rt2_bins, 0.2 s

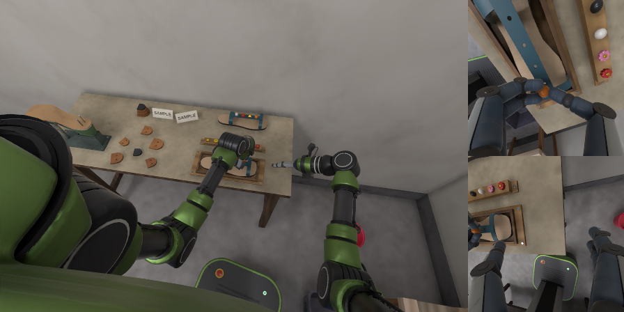R 572 -45 113, 23 31 -92, 20 -94 -26, 126, tips 0 -75 146, 12 74 147, -12 74 147. L 563 157 74, 3 -1 -100, 95 -32 4, 7, tips 0 12 129, 12 -12 130, -12 -12 130. Camera 97 24 922, 48 18 -86, 36 -93 0

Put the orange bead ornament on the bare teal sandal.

0 128 128 128 128 128 128 0 128 128 128 128 128 128 128 128 128 129 128 124 128 128 128 255 128 128 128 128 128 128 128 128 128
